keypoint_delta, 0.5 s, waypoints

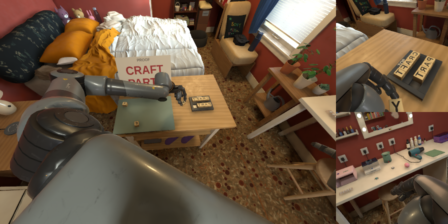R 534 369 70, 39 65 65, 83 6 -55, 96, tips 17 -13 122, 29 106 123, 6 107 125, -18 107 121. L 92 563 436, 30 89 -34, -46 -18 -87, 12, tips 16 -26 123, 25 -64 125, 6 -46 64, -13 -42 57. Base. Head 27 58. Camera 1448, 0 84 54, 100 0 0

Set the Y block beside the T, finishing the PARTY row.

R500500501 L538517463567499598533488581t502489497i499511496m500501501r500501501 B500500499
